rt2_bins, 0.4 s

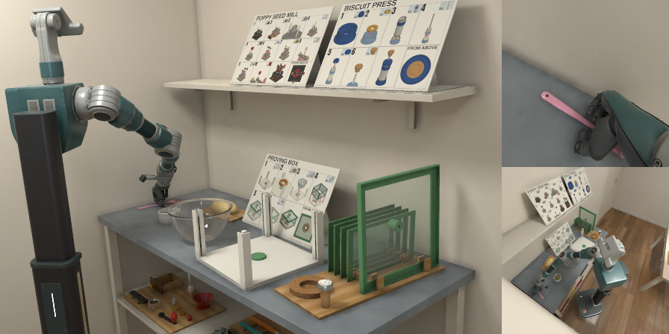R 647 -132 -5, 0 1 -100, 84 55 1, 16, tips 17 25 106, 17 68 107, 6 44 74, -10 40 66, -21 39 60. Base. Camera -1607 -861 710, 97 12 -23, 11 -99 -5

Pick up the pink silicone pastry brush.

0 128 128 128 128 128 128 233 128 130 128 128 124 127 128 128 128 128 128 128 128 128 128 128 128 128
